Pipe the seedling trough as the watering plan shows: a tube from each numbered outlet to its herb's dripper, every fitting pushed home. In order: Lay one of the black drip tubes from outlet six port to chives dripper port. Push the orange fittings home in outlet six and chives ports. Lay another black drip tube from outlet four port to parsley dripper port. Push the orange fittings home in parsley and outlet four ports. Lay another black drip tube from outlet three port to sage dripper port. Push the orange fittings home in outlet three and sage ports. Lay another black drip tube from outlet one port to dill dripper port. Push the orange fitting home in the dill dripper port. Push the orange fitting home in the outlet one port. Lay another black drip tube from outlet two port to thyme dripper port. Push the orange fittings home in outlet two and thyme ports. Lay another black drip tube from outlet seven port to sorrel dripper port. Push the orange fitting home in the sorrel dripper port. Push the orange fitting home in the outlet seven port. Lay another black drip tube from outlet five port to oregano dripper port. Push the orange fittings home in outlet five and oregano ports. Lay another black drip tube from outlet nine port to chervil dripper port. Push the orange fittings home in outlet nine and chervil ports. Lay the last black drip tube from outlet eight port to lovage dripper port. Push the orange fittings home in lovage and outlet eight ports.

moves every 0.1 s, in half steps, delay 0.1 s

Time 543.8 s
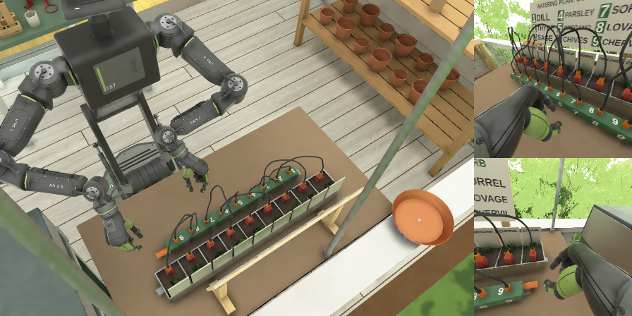C557 R430815374550587498503496400012t515527624i515566625m506543574r490540566l479539559e329764410 L474821424499587450400502506011t515472624i515434626m506457573r490460566l478461559e506774499

R481496585502538491500 L529484570492486499500m500499501
R481498585501536492500 L529480568492486501500e527496548
R481496583501536492500 L528476566490486502500e527490548
R481498585501538492500e550532495 L530472566490486500500
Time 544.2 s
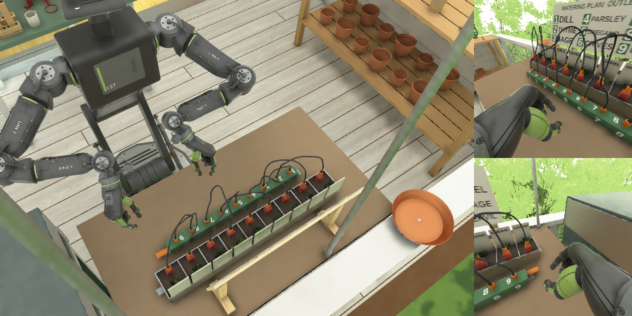C557 R425813393554582482471497404012t515527624i515566625m506543574r490540566l479539559e333771410 L481817441504583444400501494012t515472624i515434626m506456574r490460566l479461559e514774514

R483498582501538494500e564536496 L528474566492486499500
R483500576501534494500e565542502 L525478560492486499500
R491500548499520496500 L515486536
L504494511
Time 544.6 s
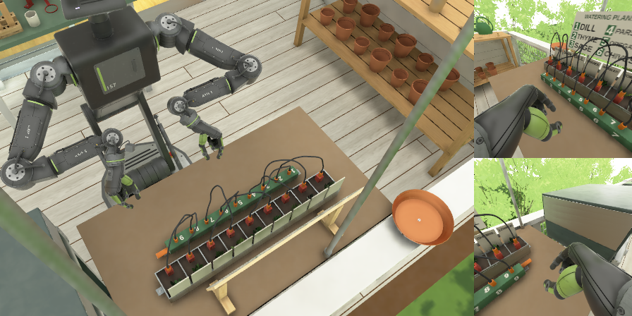C557 R421812408553579469449500414012t515527624i515566625m506543574r490540566l479539559e342777410 L487813453510579440401500484012t515472624i515434626m506456574r490460566l479461559e518773522

R498502502
R498502500502500502500
hold
hold
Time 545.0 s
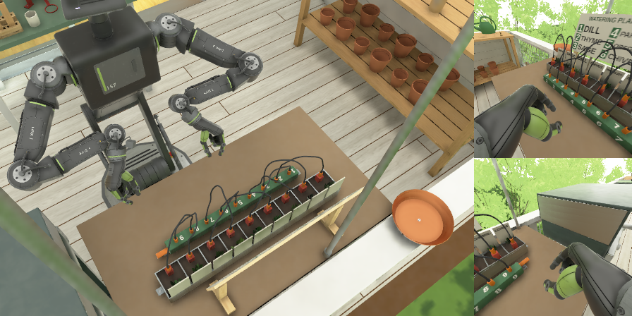C557 R421812410552579467447500415012t515527624i515566625m506543574r490540566l479539559e345778410 L488812454510579439401500484012t515472624i515434626m506456574r490460566l479461559e518773523

hold
hold
hold
R498498500 L498498500
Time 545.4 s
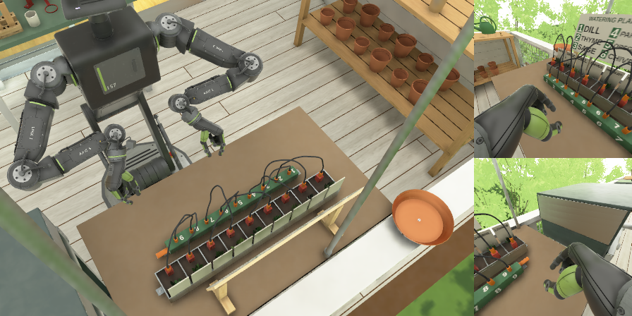C557 R421813410552579467447500415012t515527624i515566625m506543574r490540566l479539559e345778410 L488812454510579439401500484012t515472624i515434626m506456574r490460566l479461559e518773523

hold
hold
hold
hold
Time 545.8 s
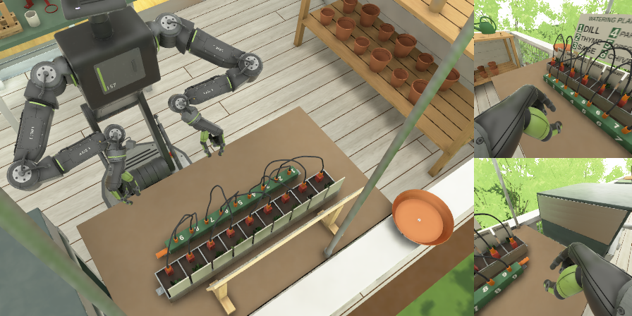C557 R421813410552579468447500415012t515527624i515566625m506543574r490540566l479539559e344778410 L488812454510579439401500484012t515472624i515434626m506456574r490460566l479461559e518773523

hold
